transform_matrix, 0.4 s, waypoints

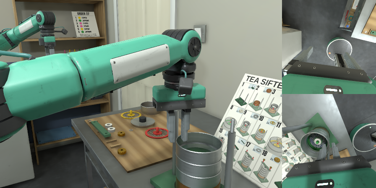R 498 -603 175, 1 0 -100, -93 36 -1, 20. L 389 307 275, 0 0 -100, 0 -100 0, 110. Base. Camera 164 -1005 419, 49 83 -26, 86 -51 -2
right matrix: -0.360 -0.933 0.009 0.498 -0.933 0.360 0.001 -0.603 -0.004 -0.008 -1.000 0.175; gripper: 0.020
left matrix: 1.000 0.001 -0.002 0.389 0.001 -1.000 0.002 0.307 -0.002 -0.002 -1.000 0.275; gripper: 0.110
base: 0.000 0.000 0.000

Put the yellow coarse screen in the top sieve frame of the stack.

right matrix: -0.360 -0.933 0.009 0.502 -0.933 0.360 0.002 -0.585 -0.006 -0.008 -1.000 0.265; gripper: 0.030
left matrix: 1.000 0.002 -0.002 0.389 0.002 -1.000 0.001 0.307 -0.002 -0.001 -1.000 0.275
